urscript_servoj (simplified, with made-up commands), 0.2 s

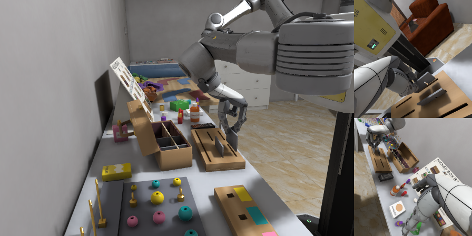R joints 30 128 -49 125 -37 29 135, 422 -392 204, 0 0 -100, 82 57 0, 104, tips 9 -10 133, 25 112 135, 7 113 135, -11 113 131. L joints 79 44 -69 114 127 -89 -98, 444 58 85, -1 -12 -99, 100 -2 0, 0, tips 17 -43 134, 26 -58 136, 7 -58 135, -11 -46 60. Torso joints 626. Base. Camera 698 730 354, -13 -94 -31, -99 15 -3
right: servoj([0.5290, 2.2405, -0.8630, 2.1812, -0.6401, 0.5110, 2.3586])
right: rq_move(0)
right: set_thumb([0.009, -0.010, 0.133])
right: set_index([0.025, 0.112, 0.135])
right: set_middle([0.007, 0.113, 0.135])
right: set_ring([-0.011, 0.113, 0.131])
left: servoj([1.3806, 0.7665, -1.1981, 1.9972, 2.2087, -1.5559, -1.7039])
left: rq_move(255)
left: set_thumb([0.017, -0.043, 0.134])
left: set_index([0.026, -0.058, 0.136])
left: set_middle([0.007, -0.058, 0.135])
left: set_ring([-0.011, -0.046, 0.060])
set_torso([0.626])
set_base([0.000, 0.000, 0.0000])

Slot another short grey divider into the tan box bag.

left: servoj([1.4041, 0.7855, -1.1725, 1.9666, 2.2478, -1.5213, -1.6051])
left: set_thumb([0.018, -0.057, 0.129])
left: set_index([0.023, -0.051, 0.133])
left: set_middle([0.006, -0.052, 0.132])
left: set_ring([-0.011, -0.047, 0.060])
set_base([0.000, 0.000, -0.0002])
